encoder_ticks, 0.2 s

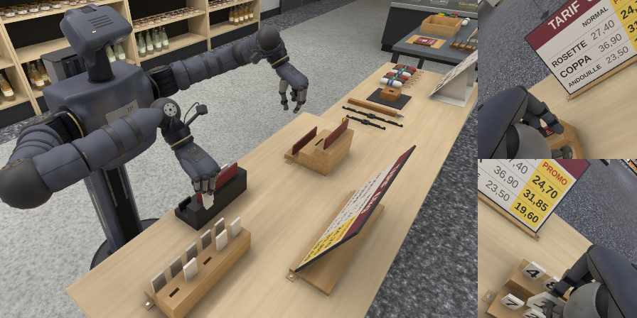R joints 108 34 -89 113 71 -91 84, 521 -87 196, 1 0 -100, 100 -10 1, 0, tips 15 34 125, 17 51 126, 7 44 67, -10 41 60, -21 40 54. L joints 107 60 -77 101 80 -88 40, 558 300 271, 0 0 -100, -100 0 0, 8, tips 15 -31 125, 16 -63 126, 7 -44 74, -10 -40 66, -21 -39 59. Torso joints 619. Camera 924 -546 758, -44 66 -61, 83 55 0
3279,2433,1040,3334,2854,1014,3003,0,15,34,125,17,51,126,7,44,67,-10,41,60,-21,40,54,3266,2726,1175,3193,2953,1050,2503,8,15,-31,125,16,-63,126,7,-44,74,-10,-40,66,-21,-39,59,619

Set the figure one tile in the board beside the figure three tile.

3287,2347,1056,3350,2870,964,3096,1,16,42,123,17,48,124,7,44,67,-10,41,60,-21,40,54,3266,2727,1176,3193,2953,1050,2502,8,15,-30,125,15,-63,126,7,-44,73,-10,-40,65,-21,-39,59,619
